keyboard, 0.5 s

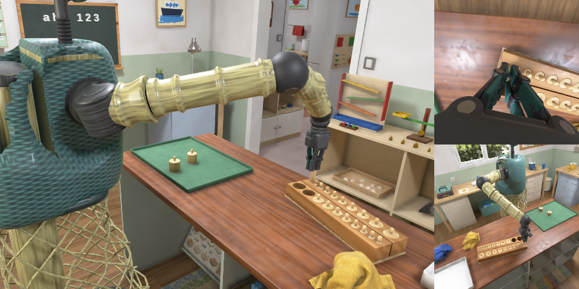R 417 596 1346, 0 100 -1, 43 -1 -90, 6. Base. Camera 727, 1 36 93, 100 -3 0

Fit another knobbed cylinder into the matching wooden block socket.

> f9 x6
